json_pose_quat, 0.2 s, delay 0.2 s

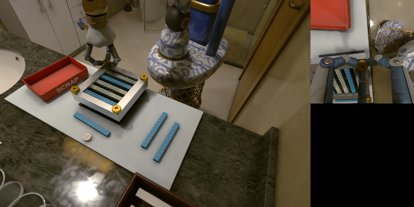R 433 -41 82, 1 0 -100, -91 42 -1, 22, tips 0 -19 132, 16 9 132, -16 9 132. Camera 722 414 481, -51 -39 -77, -65 76 4
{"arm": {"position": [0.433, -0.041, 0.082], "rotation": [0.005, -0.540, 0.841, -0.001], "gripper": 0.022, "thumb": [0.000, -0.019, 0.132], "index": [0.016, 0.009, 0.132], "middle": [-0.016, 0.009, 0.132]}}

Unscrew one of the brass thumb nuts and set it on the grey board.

{"arm": {"position": [0.434, -0.042, 0.082], "rotation": [0.005, -0.381, 0.924, -0.002], "gripper": 0.024, "thumb": [0.000, -0.021, 0.132], "index": [0.017, 0.009, 0.133], "middle": [-0.018, 0.010, 0.132]}}
